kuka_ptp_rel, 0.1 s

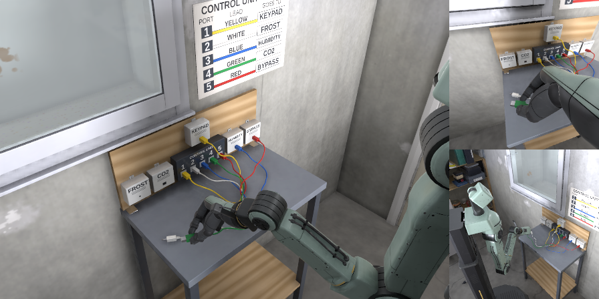R joints -53 -3 131 -17 -80 71, 402 384 89, 7 62 -78, 99 -15 -3, 3, tips 20 40 148, 22 70 150, 8 54 76, -14 51 68. Torso joints 537. Base. Camera -260 513 834, 78 -25 -58, -32 -95 -1

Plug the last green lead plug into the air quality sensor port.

PTP_REL {A1 -1.50, A2 2.57, A3 -2.00, A4 -5.38, A5 -3.26, A6 4.44}
GRIP(0.3)
SET_thumb({thumb_x -0.1, thumb_y 1.9, thumb_z -0.9})
SET_index({index_x -0.1, index_y -2.1, index_z -1.0})
